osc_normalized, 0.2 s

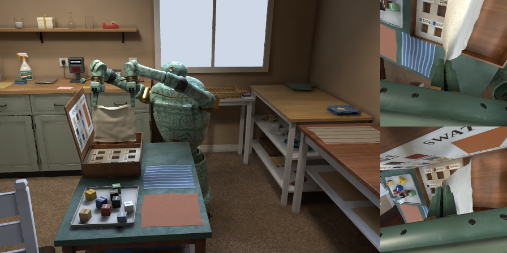R 695 -233 311, 39 10 -92, -80 -47 -39, 3. L 594 -51 309, 32 19 -93, -80 -46 -38, 2. Base. Camera 2140 1004 834, -86 -39 -33, -42 91 1

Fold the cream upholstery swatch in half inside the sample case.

[0.000, 0.000, 0.000, 0.000, 0.000, 0.000, 0.96, 0.000, 0.000, 0.000, 0.000, 0.000, 0.000, 1.00, 0.000, 0.000, 0.000]
